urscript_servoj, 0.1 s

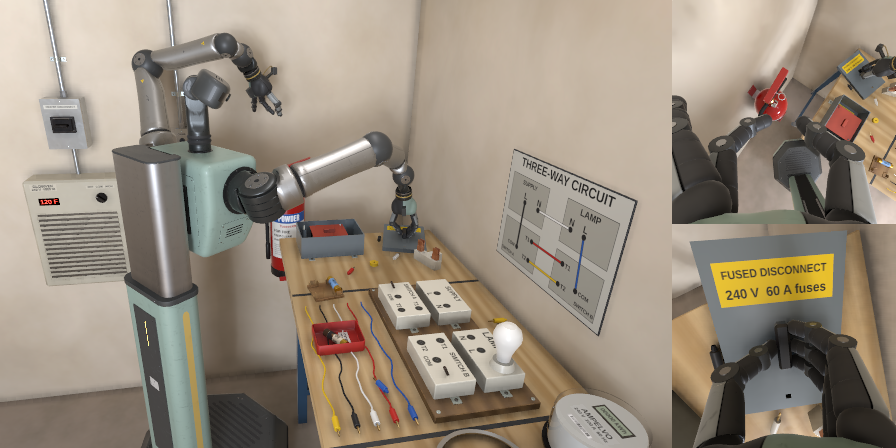R joints 113 27 -135 68 -54 24 -167, 715 -297 37, 21 1 -98, 52 -85 10, 10, tips 0 -15 144, 23 13 146, 0 13 146, -23 13 146. L joints 166 35 -117 106 -75 35 -118, 503 167 448, 54 -10 -84, -16 -99 1, 27, tips 0 24 145, 23 -102 129, 0 -22 146, -23 -103 129. Torso joints 681. Base. Camera -702 -1111 721, 72 58 -38, 64 -77 2
servoj([1.9662, 0.4667, -2.3647, 1.1790, -0.9421, 0.4187, -2.9147]) # right
rq_move(235) # right
set_thumb([0.000, -0.015, 0.144]) # right
set_index([0.023, 0.013, 0.146]) # right
set_middle([0.000, 0.013, 0.146]) # right
set_ring([-0.023, 0.013, 0.146]) # right
servoj([2.9018, 0.6079, -2.0362, 1.8516, -1.3024, 0.6183, -2.0630]) # left
rq_move(200) # left
set_thumb([0.000, 0.024, 0.145]) # left
set_index([0.023, -0.102, 0.129]) # left
set_middle([0.000, -0.022, 0.146]) # left
set_ring([-0.023, -0.103, 0.129]) # left
set_torso([0.681])
set_base([0.000, 0.000, 0.0000])

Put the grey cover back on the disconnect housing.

servoj([1.9699, 0.4668, -2.3651, 1.1784, -0.9447, 0.4219, -2.9164]) # right
rq_move(255) # right
set_thumb([0.000, 0.014, 0.128]) # right
set_index([0.023, -0.003, 0.140]) # right
set_middle([0.000, -0.004, 0.139]) # right
set_ring([-0.023, -0.002, 0.140]) # right
servoj([2.9022, 0.6094, -2.0357, 1.8536, -1.3020, 0.6172, -2.0617]) # left
rq_move(199) # left
set_ring([-0.023, -0.102, 0.129]) # left
set_base([0.000, 0.000, 0.0003])
